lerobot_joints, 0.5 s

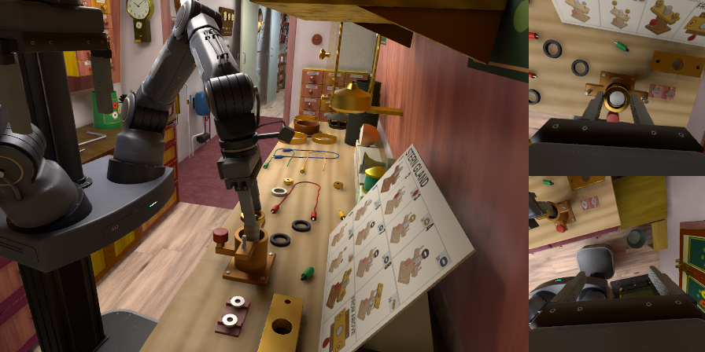R joints -37 0 -34 83 -20 98 1, 371 -315 349, 0 0 -100, 0 -100 0, 110. L joints -33 52 8 73 -35 64 66, 524 -73 130, 20 5 -98, 22 -98 0, 46. Torso joints 543. Base. Camera 750 -629 453, -32 87 -38, 93 36 4
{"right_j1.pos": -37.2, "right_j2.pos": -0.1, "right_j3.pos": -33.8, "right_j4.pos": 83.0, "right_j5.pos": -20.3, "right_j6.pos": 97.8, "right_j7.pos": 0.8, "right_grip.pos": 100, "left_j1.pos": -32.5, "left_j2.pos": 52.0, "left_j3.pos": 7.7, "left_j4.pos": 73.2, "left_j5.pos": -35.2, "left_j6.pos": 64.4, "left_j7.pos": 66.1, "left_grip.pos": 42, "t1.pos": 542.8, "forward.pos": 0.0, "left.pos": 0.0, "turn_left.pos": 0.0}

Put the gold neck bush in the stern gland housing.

{"right_j1.pos": -37.2, "right_j2.pos": -0.1, "right_j3.pos": -33.8, "right_j4.pos": 83.0, "right_j5.pos": -20.3, "right_j6.pos": 97.8, "right_j7.pos": 0.8, "right_grip.pos": 100, "left_j1.pos": -32.1, "left_j2.pos": 54.5, "left_j3.pos": 6.5, "left_j4.pos": 75.5, "left_j5.pos": -36.2, "left_j6.pos": 59.6, "left_j7.pos": 67.8, "left_grip.pos": 37, "t1.pos": 542.8, "forward.pos": -0.1, "left.pos": 0.0, "turn_left.pos": 0.0}
